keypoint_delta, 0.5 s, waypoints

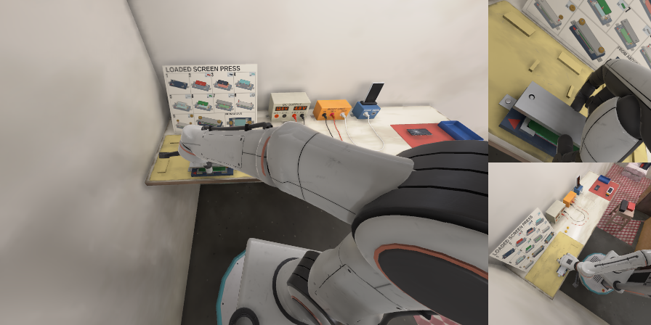R -140 548 438, 2 100 3, -5 -2 100, 26, tips 23 34 155, 23 99 157, 9 64 89, -14 61 79, -31 59 72. Base. Camera 588, 0 78 63, 100 0 0

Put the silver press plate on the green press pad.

R500510500500501515501501485t502523492i504478491m500500500r500500500l501499501
